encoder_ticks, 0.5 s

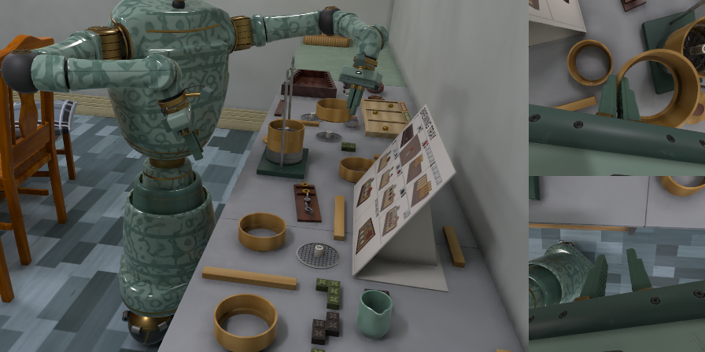R joints 104 61 -91 122 -115 80 -15, 482 -194 149, 22 31 -92, 82 -58 -1, 28. L joints 120 56 -108 88 -89 87 -75, 565 287 189, 7 -37 -93, -98 -21 1, 4. Torso joints 241. Base. Camera 1382 -804 618, -66 61 -44, 66 75 4
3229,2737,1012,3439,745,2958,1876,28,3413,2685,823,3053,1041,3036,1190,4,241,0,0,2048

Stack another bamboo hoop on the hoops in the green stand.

3230,2738,1013,3440,746,2959,1876,28,3434,2662,839,3290,1018,2944,1459,0,240,0,0,2048
